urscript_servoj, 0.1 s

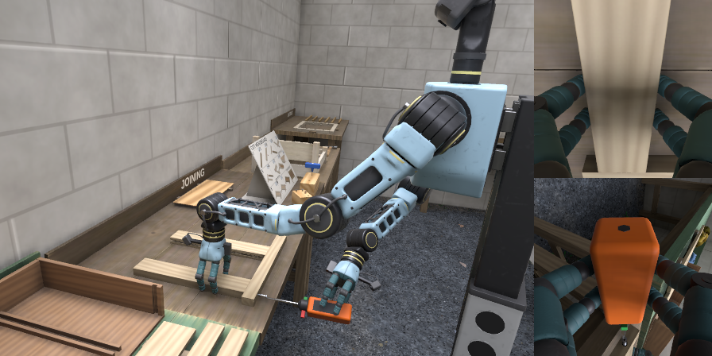R joints 15 5 -81 77 44 -21 -43, 227 231 791, 2 83 -55, -18 55 82, 34, tips 18 -24 129, 19 26 131, -19 26 130, -19 -24 130. L joints 32 12 -4 53 12 -85 103, 539 318 798, 0 0 -100, 30 -95 0, 52, tips 19 32 130, 19 -36 131, -19 -35 131, -19 33 131. Torso joints 795. Base. Camera -29 952 1376, 52 -80 -31, -83 -55 4
servoj([0.2624, 0.0832, -1.4167, 1.3412, 0.7604, -0.3738, -0.7590]) # right
rq_move(177) # right
set_thumb([0.018, -0.024, 0.129]) # right
set_index([0.019, 0.026, 0.131]) # right
set_middle([-0.019, 0.026, 0.130]) # right
set_ring([-0.019, -0.024, 0.130]) # right
servoj([0.5672, 0.2069, -0.0702, 0.9223, 0.2131, -1.4902, 1.8024]) # left
rq_move(137) # left
set_thumb([0.019, 0.032, 0.130]) # left
set_index([0.019, -0.036, 0.131]) # left
set_middle([-0.019, -0.035, 0.131]) # left
set_ring([-0.019, 0.033, 0.131]) # left
set_torso([0.795])
set_base([0.000, 0.000, 0.0000])

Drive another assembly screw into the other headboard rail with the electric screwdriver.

servoj([0.2647, 0.0802, -1.4174, 1.3369, 0.7636, -0.3719, -0.7602]) # right
rq_move(210) # right
set_thumb([0.018, 0.014, 0.106]) # right
set_index([0.019, -0.029, 0.086]) # right
set_middle([-0.019, -0.029, 0.086]) # right
set_ring([-0.019, 0.028, 0.087]) # right
servoj([0.5616, 0.2073, -0.0694, 0.9338, 0.2120, -1.4909, 1.8061]) # left
rq_move(171) # left
set_thumb([0.019, -0.010, 0.109]) # left
set_index([0.019, 0.025, 0.089]) # left
set_middle([-0.019, 0.025, 0.091]) # left
set_ring([-0.019, -0.026, 0.090]) # left
set_base([0.000, 0.000, 0.0002])
